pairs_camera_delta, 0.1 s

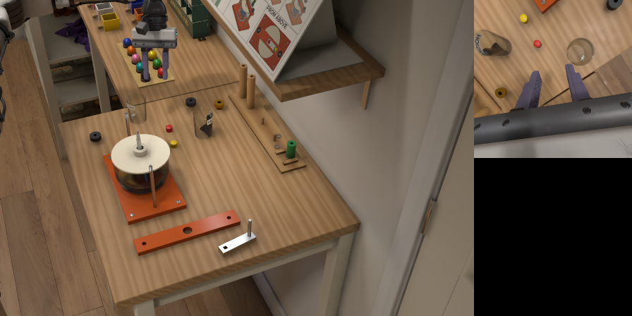R -214 -220 1576, -2 94 35, -100 -2 0, 38. Base. Camera 1028, 2 -74 -67

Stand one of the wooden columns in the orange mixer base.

position x=+36 y=-13 z=+26 rotation rx=-2.9 ry=-11.4 rz=-11.3 | base forward=+0 left=+0 turn_left=+0.0
